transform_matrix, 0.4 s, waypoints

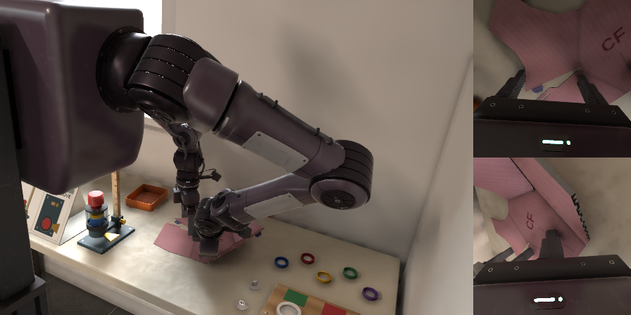R 393 -120 15, 48 26 -84, -73 -40 -55, 0. L 463 5 15, 1 -4 -100, -68 -73 3, 91. Base. Camera -348 -552 641, 83 42 -38, 48 -87 9
right matrix: 0.478 -0.733 0.484 0.393 -0.878 -0.401 0.260 -0.120 0.003 -0.550 -0.835 0.015; gripper: 0.000
left matrix: 0.732 -0.682 0.006 0.463 -0.681 -0.731 -0.041 0.005 0.032 0.026 -0.999 0.015; gripper: 0.091
base: 0.000 0.000 0.000

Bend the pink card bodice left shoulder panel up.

right matrix: 0.481 -0.737 0.476 0.393 -0.877 -0.404 0.262 -0.119 -0.001 -0.543 -0.840 0.005
left matrix: 0.730 -0.681 0.058 0.458 -0.671 -0.730 -0.132 0.002 0.132 0.058 -0.990 0.018; gripper: 0.090
